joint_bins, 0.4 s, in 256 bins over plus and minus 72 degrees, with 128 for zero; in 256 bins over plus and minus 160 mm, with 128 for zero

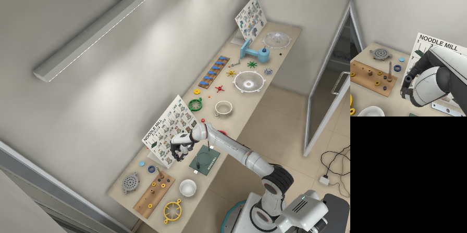R joints 16 -3 103 19 58 -36, 617 -6 226, 2 38 -92, 100 -5 0, 3, tips 21 48 176, 22 83 178, 9 64 89, -15 61 79, -31 59 72. Torso joints 408. Base. Camera 116 464 1527, 41 -44 -80, -85 -51 -16

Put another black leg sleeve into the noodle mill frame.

148 122 133 129 133 120 0 128 128 128 128 128 128 128 128 128 128 128 128 128 128 128 128 128 128 128
